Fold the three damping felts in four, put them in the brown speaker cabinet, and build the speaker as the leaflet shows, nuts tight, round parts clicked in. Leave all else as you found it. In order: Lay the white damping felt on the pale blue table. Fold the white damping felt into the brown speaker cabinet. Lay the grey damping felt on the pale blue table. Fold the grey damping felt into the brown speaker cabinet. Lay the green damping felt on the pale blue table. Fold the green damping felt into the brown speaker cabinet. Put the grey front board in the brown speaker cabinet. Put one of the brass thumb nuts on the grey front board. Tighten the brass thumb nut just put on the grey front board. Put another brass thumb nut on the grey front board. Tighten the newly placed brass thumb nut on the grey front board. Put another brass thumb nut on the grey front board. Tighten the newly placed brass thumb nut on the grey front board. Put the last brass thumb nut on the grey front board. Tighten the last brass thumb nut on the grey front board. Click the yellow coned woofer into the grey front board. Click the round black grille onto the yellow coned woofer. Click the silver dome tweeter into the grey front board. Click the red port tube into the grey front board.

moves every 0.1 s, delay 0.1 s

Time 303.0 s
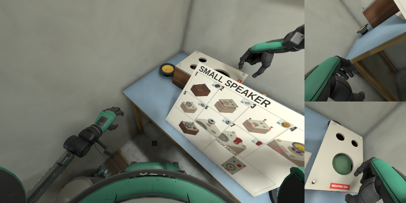C557 R603581343506600494461508592031t515515625i515578626m506544575r490541566l479539560e630533243 L460637312514591538467541415046t515483624i521423625m504423625r487423621l473421609e408587198 E500550

R526506462503499504500e498516455
R525509463501499502500e496517461
R524512464500499501500
R523512463r500501500l500500501
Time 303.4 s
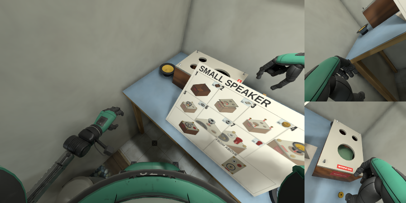C557 R614583328500600501459500591029t515516624i515577626m506544574r490540566l479539559e630539223 L460636312514591538467541415046t515483624i521423625m504423625r487423621l473421609e408587198 E500550

R524513462499498500500
R524512463
R524512463499498500500e490511475
R524512463
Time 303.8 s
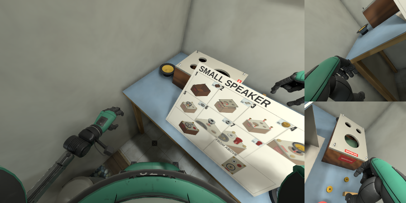C557 R625588314500600501457499590029t515516624i515577626m506544574r490540566l478539560e626543210 L460636312514591538467541415046t515483624i521423625m504423625r487423621l473421609e408587198 E500550

R524512463500499500500
R524512463500499500500
R523513464499498500500
R520518468e492508489
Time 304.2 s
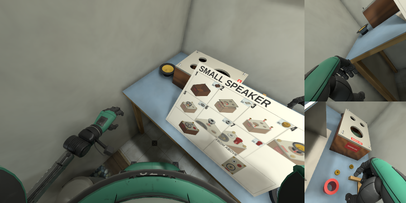C557 R636593299500600501456499590029t515516624i515577626m506544574r490540566l478539560e621547199 L460636312514591538467541415046t515483624i521423625m504423625r487423621l473421609e408587198 E500550

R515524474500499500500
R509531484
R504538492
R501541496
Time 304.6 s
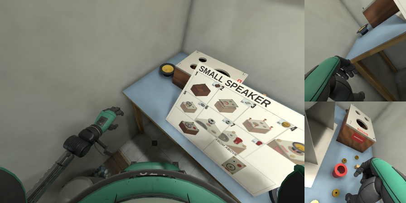C557 R643602289500600501454499589029t515516624i515577626m506544574r490540566l478539560e618550194 L460636312514591538467541415046t515483624i521423625m504423625r487423621l473421609e408587198 E500550

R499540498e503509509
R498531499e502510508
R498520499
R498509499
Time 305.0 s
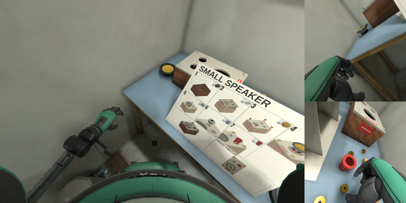C557 R643618288499600500455500589029t515516624i515577626m506544574r490540566l478539560e618552195 L460636312514591538467541415046t515483624i521423625m504423625r487423621l473421609e408587198 E500550

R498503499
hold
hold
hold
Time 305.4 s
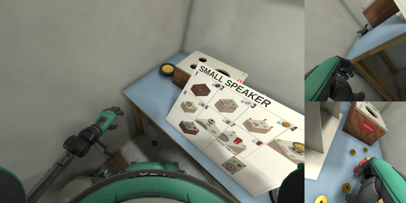C557 R643620288500600500455500589029t515516624i515577626m506544574r490540566l478539560e618553195 L460636312514591538467541415046t515483624i521423625m504423625r487423621l473421609e408587198 E500550

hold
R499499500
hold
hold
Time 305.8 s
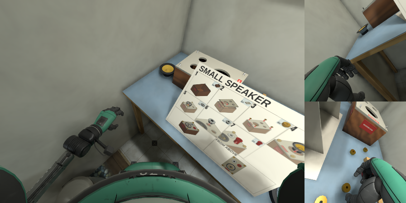C557 R643620288500600500455500589029t515516624i515577626m506544574r490540566l478539560e618553195 L460636312514591538467541415046t515483624i521423625m504423625r487423621l473421609e408587198 E500550

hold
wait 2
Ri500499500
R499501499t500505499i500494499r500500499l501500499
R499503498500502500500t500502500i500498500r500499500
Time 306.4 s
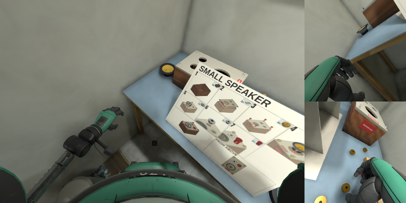C557 R643620288500600500455500589029t515516624i515577626m506544574r490540566l478539560e618553195 L460636312514591538467541415046t515483624i521423625m504423625r487423621l473421609e408587198 E500550

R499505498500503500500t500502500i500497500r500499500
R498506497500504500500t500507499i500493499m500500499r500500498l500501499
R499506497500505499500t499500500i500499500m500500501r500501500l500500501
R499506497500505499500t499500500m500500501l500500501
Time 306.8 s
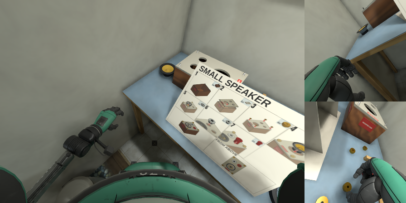C557 R643622288500600500459500591020t516522624i516570625m506543573r490540565l479539559e618553195 L460636312514591538467541415046t515483624i521423625m504423625r487423621l473421609e408587198 E500550

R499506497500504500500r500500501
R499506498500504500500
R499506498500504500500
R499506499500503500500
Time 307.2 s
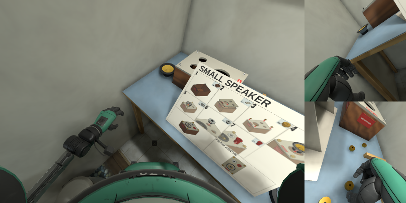C557 R644624287500600500464500593023t515521624i516573626m506543574r490540566l479539560e617553194 L460636312514591538467541415046t515483624i521423625m504423625r487423621l473421609e408587198 E500550

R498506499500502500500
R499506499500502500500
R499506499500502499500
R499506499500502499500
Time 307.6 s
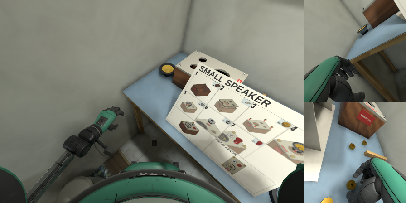C557 R644627287500600500468500595023t515521624i516573626m506543574r490540566l479539560e617553194 L460636312514591538467541415046t515483624i521423625m504423625r487423621l473421609e408587198 E500550

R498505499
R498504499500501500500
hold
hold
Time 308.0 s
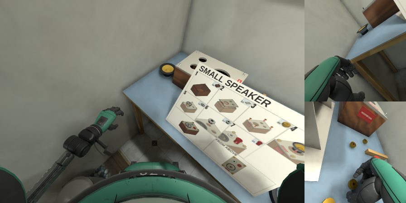C557 R644629287500600500469500595023t515521624i516573626m506543574r490540566l479539560e617553194 L460636312514591538467541415046t515483624i521423625m504423625r487423621l473421609e408587198 E500550

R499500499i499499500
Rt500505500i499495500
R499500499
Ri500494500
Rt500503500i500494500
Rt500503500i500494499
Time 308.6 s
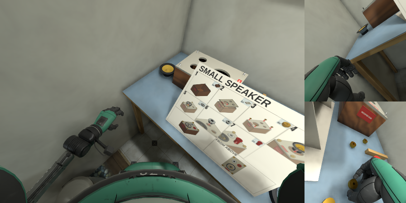C557 R644629287500600500470500595016t515525624i515569626m506543574r490540566l479539560e617554194 L460636312514591538467541415046t515483624i521423625m504423625r487423621l473421609e408587198 E500550

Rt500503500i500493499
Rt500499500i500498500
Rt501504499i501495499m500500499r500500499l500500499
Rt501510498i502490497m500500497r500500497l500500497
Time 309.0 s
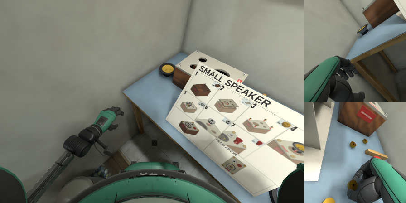C557 R644629287500600500470500595013t515526624i515564626m506543574r490540566l479539560e617554194 L460636312514591538467541415046t515483624i521423625m504423625r487423621l473421609e408587198 E500550

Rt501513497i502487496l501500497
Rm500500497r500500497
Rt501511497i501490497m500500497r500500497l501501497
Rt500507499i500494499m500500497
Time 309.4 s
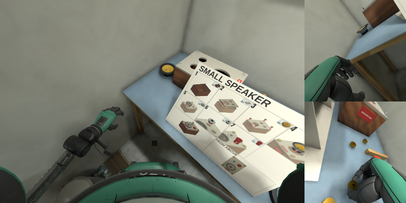C557 R644629287500600500470500595011t515527624i516562625m506543571r490540563l479539557e617554194 L460636312514591538467541415046t515483624i521423625m504423625r487423621l473421609e408587198 E500550

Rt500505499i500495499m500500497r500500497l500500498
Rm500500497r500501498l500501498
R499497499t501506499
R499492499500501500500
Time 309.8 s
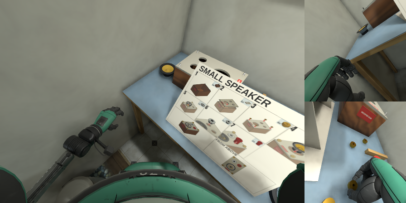C557 R644629287500600500470500595012t515527624i515563626m506544567r490540560l479540554e617554194 L460636312514591538467541415046t515483624i521423625m504423625r487423621l473421609e408587198 E500550

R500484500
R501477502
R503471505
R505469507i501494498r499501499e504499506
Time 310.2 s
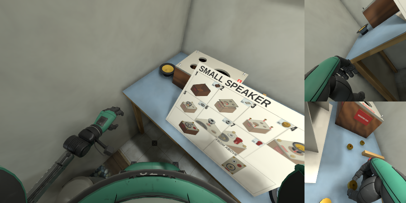C557 R644623287500600500470500596012t515527624i515563626m506544566r490541559l479541553e617552193 L460636312514591538467541415046t515483624i521423625m504423625r487423621l473421609e408587198 E500550

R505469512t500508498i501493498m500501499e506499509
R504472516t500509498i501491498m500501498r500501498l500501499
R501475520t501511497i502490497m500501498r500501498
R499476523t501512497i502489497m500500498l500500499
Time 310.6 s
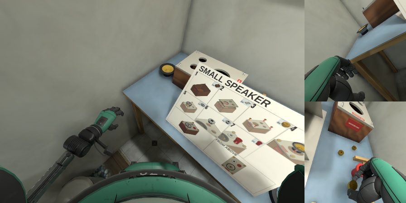C557 R646611292500600500470500595012t515527624i515563625m506544565r490542558l479541553e619550195 L460636312514591538467541415046t515483624i521423625m504423625r487423621l473421609e408587198 E500550

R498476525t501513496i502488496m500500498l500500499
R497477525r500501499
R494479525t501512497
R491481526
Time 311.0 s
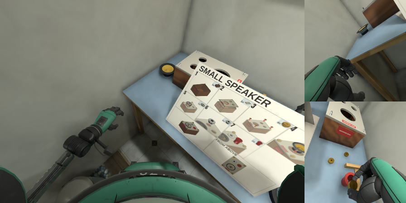C557 R646601302500600500470500595011t515528624i516563625m506545563r490543557l478542551e623547203 L460636312514591538467541415046t515483624i521423625m504423625r487423621l473421609e408587198 E500550

R488483526t501508498i501492497
R486485527501501500500t501505499i500495499m500500501
R485486527m500500502r500499501l501500501
R484486527l501499501
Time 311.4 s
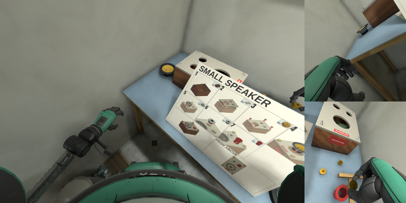C557 R642594313500600500471500596011t515528624i515563625m506545563r490543556l478542551e627543211 L460636312514591538467541415046t515483624i521423625m504423625r487423621l473421609e408587198 E500550

R484486527m500500502r500499502l501499502
R484486527
R484486527
R483487527
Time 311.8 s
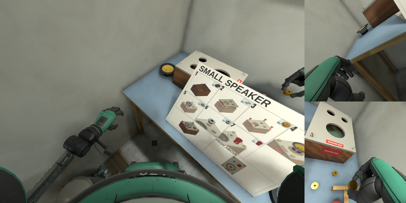C557 R636588325500600500471500596012t515527624i515564626m506544565r490542558l479541553e629540220 L460636312514591538467541415046t515483624i521423625m504423625r487423621l473421609e408587198 E500550

R483490527
R482493527
R481495528
R480496528
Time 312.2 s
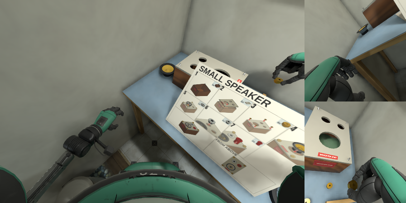C557 R629584337499600500471500596012t515527624i515564626m506544565r490542559l479541553e630536231 L460636312514591538467541415046t515483624i521423625m504423625r487423621l473421609e408587198 E500550

R480497528
R480498527
R481501526
R482505524
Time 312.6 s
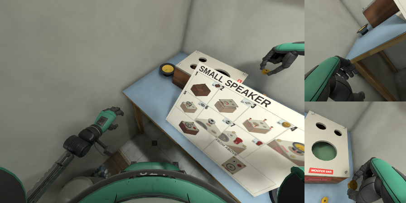C557 R622582349499600500471500596012t515527624i515564626m506544565r490542559l479541553e630533242 L460636312514591538467541415046t515483624i521423625m504423625r487423621l473421609e408587198 E500550

R485507519e496494521
R489507512e497495514
R493503506t500506499i501493498e499495508
Rt500505499i501494498e499499503
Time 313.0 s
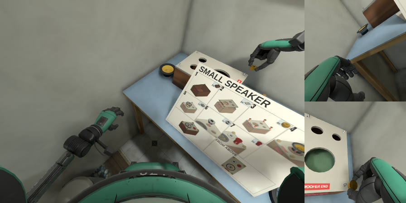C557 R616585357499600500471500596012t515527624i515564626m506544565r490542559l479541553e628531251 L460637312514591538467541415046t515483624i521423625m504423625r487423621l473421609e408587198 E500550

hold
R499501498
hold
hold
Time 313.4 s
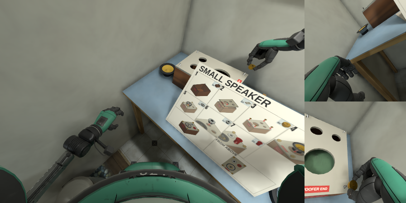C557 R615585358499600500471500596012t515527624i515563625m506545565r490542559l479541553e628530252 L460636312514591538467541415046t515483624i521423625m504423625r487423621l473421609e408587198 E500550

R498501499
R498502500500500499500
R497504500
R497505500
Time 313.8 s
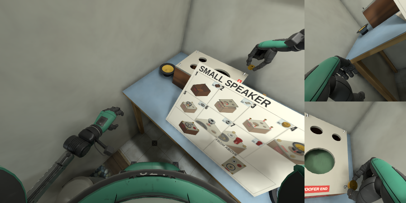C557 R615586358500600500471500596012t515527624i515563625m506545565r490542559l479541553e628530252 L460636312514591538467541415046t515483624i521423625m504423625r487423621l473421609e408587198 E500550

R497506500
R498506500
R498507499
R498507499
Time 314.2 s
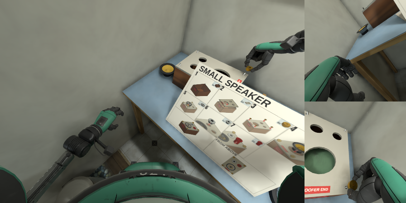C557 R615588359500600500471500596012t515527624i515563625m506545565r490542559l479541553e627530253 L460636312514591538467541415046t515483624i521423625m504423625r487423621l473421609e408587198 E500550

R498506499
R499504499
R499503499
R498502498
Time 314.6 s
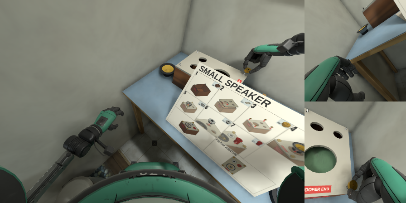C557 R615591359500600500471500596012t515527624i515563625m506545565r490542559l479541553e627531253 L460636312514591538467541415046t515483624i521423625m504423625r487423621l473421609e408587198 E500550

R498501498
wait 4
R498500499
hold
R498501499
hold
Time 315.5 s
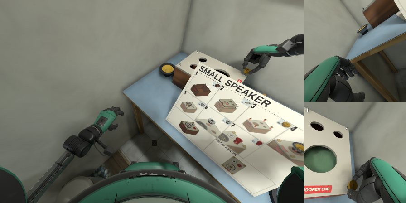C557 R615591359500600500471500596012t515527624i515563625m506545565r490542559l479541553e627531253 L460636312514591538467541415046t515483624i521423625m504423625r487423621l473421609e408587198 E500550

R499502499
hold
R498502499
hold
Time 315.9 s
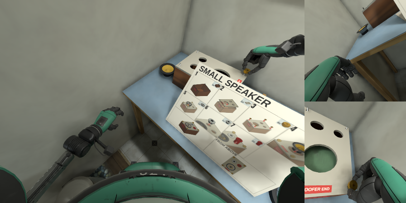C557 R615592359500600500471500596012t515527624i515563625m506545565r490542559l479541553e627531254 L460636312514591538467541415046t515483624i521423625m504423625r487423621l473421609e408587198 E500550

R498502498
hold
R499502498
hold
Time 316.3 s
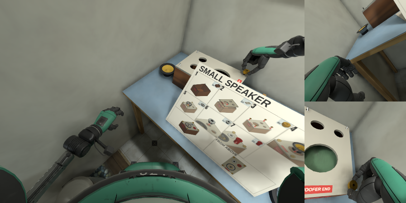C557 R614593359500600500471500596012t515527624i515563625m506545565r490542559l479541553e627531254 L460636312514591538467541415046t515483624i521423625m504423625r487423621l473421609e408587198 E500550

R499502499
hold
R498501499
R498501499
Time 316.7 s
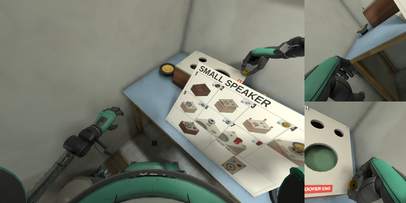C557 R615594359500600500471500596012t515527624i515563625m506545565r490542559l479541553e627531254 L460636312514591538467541415046t515483624i521423625m504423625r487423621l473421609e408587198 E500550

hold
hold
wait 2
R499500498
hold
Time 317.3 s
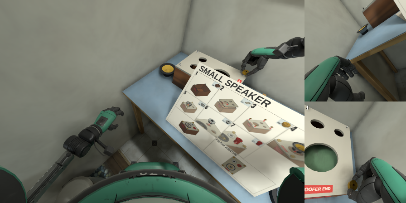C557 R615594359500600500471500596012t515527624i515563625m506545565r490542559l479541553e627531254 L460636312514591538467541415046t515483624i521423625m504423625r487423621l473421609e408587198 E500550

R498501498
R498501499
hold
R499501499
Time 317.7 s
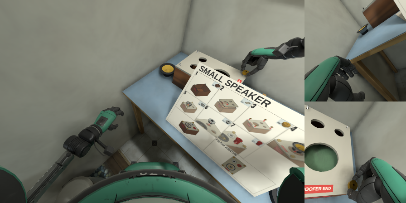C557 R615594359500600500471500596012t515527624i515563625m506545565r490542559l479541553e627531254 L460636312514591538467541415046t515483624i521423625m504423625r487423621l473421609e408587198 E500550

hold
R498501499
R499500499
hold
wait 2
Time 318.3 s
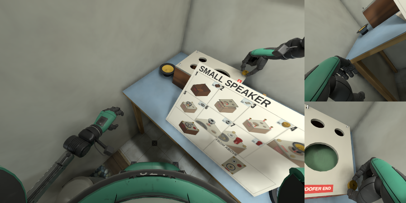C557 R615595359500600500471500596012t515527624i515563625m506544566r490542559l479541553e627531254 L460636312514591538467541415046t515483624i521423625m504423625r487423621l473421609e408587198 E500550

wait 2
Rt500508498i501492498m500500501r500500501l500500501
Rt500498500i500502500m500500502r500500502l500500502
Rt499495500i500505500m500500503r500500502
Rt495496500i505504500m500500503r500499502l501500502
R498500498t489500500i511500500r500499502
Rt485505500i514495500m500500502r500500502l500499502
Rt487508500i511493500m500500502r500500502
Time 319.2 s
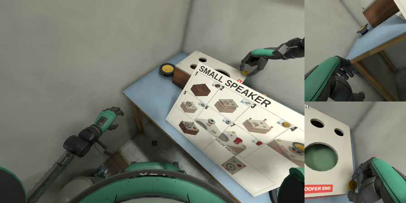C557 R615595359500600500471500596018t510523624i521567625m506544569r490541562l479540556e627531254 L460636312514591538467541415046t515483624i521423625m504423625r487423621l473421609e408587198 E500550

Rt496509500i504492499
Rt504510499i497490498m500500501r500500501l501500501
Rt509511499i493488497m500500501r500500501
Rt510507500i494492498
